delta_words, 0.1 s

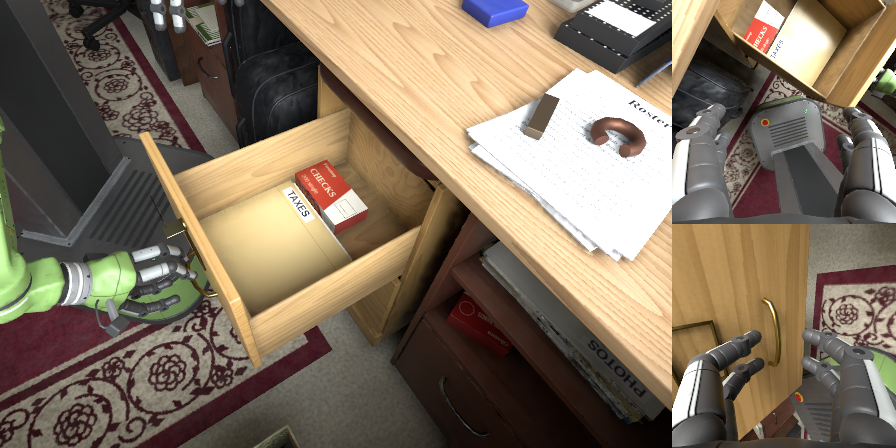R -240 649 322, 61 69 39, -58 73 -37, 45, tips 18 -32 146, 18 28 147, -18 29 147, -18 -32 146. L -196 355 655, 9 97 -23, -44 -17 -88, 126, tips 18 74 147, 18 -74 147, -18 -74 147, -18 74 147. Camera 736, 4 82 57, 100 -5 0

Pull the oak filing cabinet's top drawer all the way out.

R left 22 up 9 near 14 tipaway 0 open 6t500499500i500504500m500504500r500499500 L right 0
